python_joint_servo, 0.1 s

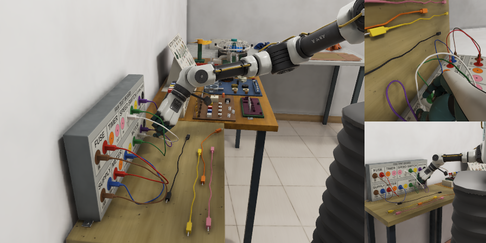R joints -2 59 85 76 -44 -93, 459 -576 74, 50 -47 -73, 45 86 -25, 13, tips 15 27 124, 15 67 125, 7 44 72, -10 41 65, -21 39 59. Torso joints 396. Base. Camera 753 303 532, -37 -83 -42, -91 41 0
arm.servo_j([-0.037, 1.037, 1.486, 1.319, -0.767, -1.625])
arm.gripper.move(0.013)
arm.move_thumb(0.015, 0.027, 0.124)
arm.move_index(0.015, 0.067, 0.125)
arm.move_middle(0.007, 0.044, 0.072)
arm.move_ring(-0.010, 0.041, 0.065)
arm.move_little(-0.021, 0.039, 0.059)
torso.move(0.396)
base.move(0.000, 0.000, 0.000)

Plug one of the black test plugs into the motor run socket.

arm.servo_j([-0.189, 1.079, 1.668, 1.041, -0.748, -1.192])
arm.move_index(0.015, 0.066, 0.125)
arm.move_middle(0.007, 0.044, 0.073)
arm.move_ring(-0.010, 0.040, 0.066)
